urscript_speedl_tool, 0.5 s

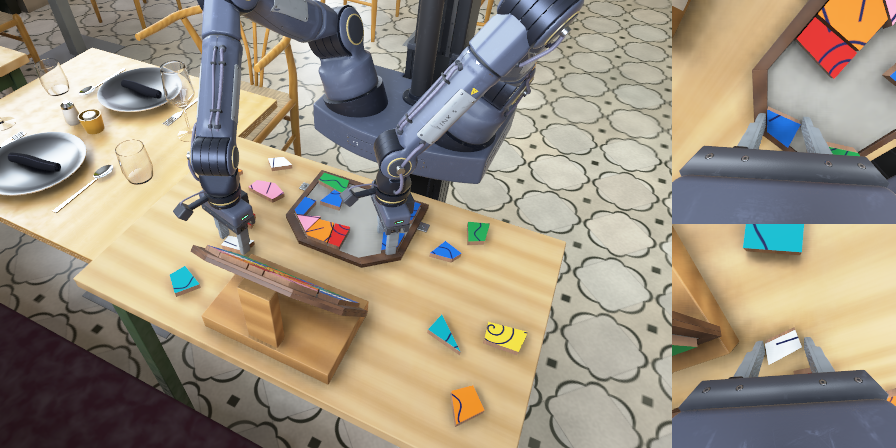R -220 768 688, 0 100 0, -75 0 66, 57. L 102 763 686, 0 100 0, -22 0 98, 51. Base. Camera 789, 0 72 69, 100 1 0

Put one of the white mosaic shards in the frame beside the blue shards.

speedl(in_tool([0.000, -0.001, -0.007, 0.00, 0.00, 0.00]), a=5) # right
rq_move(160) # right
speedl(in_tool([0.000, 0.000, -0.004, 0.00, 0.00, 0.00]), a=5) # left
rq_move(75) # left
set_base([0.000, 0.000, 0.000])
